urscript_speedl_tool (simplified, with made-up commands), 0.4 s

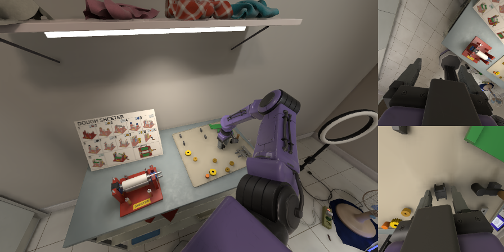R 235 688 568, 0 100 0, 83 0 56, 49. L -559 243 83, 0 100 0, 74 0 67, 94. Base. Head -42 42. Camera 718, 0 67 74, 100 0 0

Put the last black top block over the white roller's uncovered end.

right: speedl(in_tool([0.000, 0.000, 0.001, 0.00, 0.00, 0.00]), a=5)
right: rq_move(213)
left: speedl(in_tool([0.000, 0.000, 0.000, 0.00, 0.00, 0.00]), a=5)
left: rq_move(0)
set_base([0.000, 0.000, 0.000])
set_head([0.00, 0.00])
